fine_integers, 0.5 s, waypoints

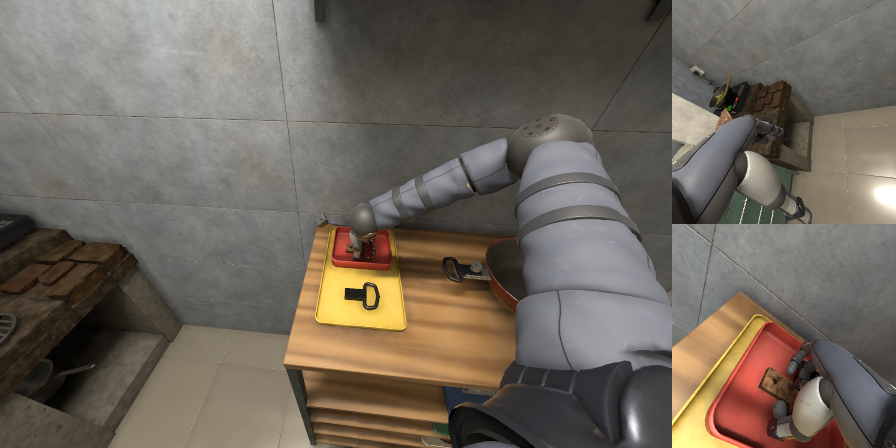R 558 -328 12, 0 0 -100, 82 -57 0, 23, tips 16 20 107, 17 74 108, 6 43 74, -10 40 66, -22 40 59. L 352 447 257, 0 0 -100, -100 0 0, 96, tips 15 12 123, 21 -106 124, 4 -106 125, -13 -107 122, -28 -104 102. Base. Head -27 39. Camera 127 -39 529, 69 -35 -63, -45 -89 0
55831,-32800,1158,27794,14617,25,2350,1601,1999,10659,1661,7367,10810,637,4331,7420,-984,4041,6574,-2177,3954,5922,35177,44688,25655,22157,-22205,26,9600,1504,1198,12309,2111,-10566,12424,400,-10620,12530,-1256,-10691,12154,-2816,-10437,10222,0,0,0,-4703,6808

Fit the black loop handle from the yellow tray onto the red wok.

50802,-29883,5230,27676,14840,39,2361,1595,1993,10662,1658,7373,10804,638,4334,7361,-985,4045,6589,-2159,3955,5925,35169,44679,25659,22158,-22205,26,9600,1504,1198,12309,2111,-10566,12424,400,-10620,12530,-1256,-10691,12154,-2817,-10437,10222,1,0,5,-4699,6808
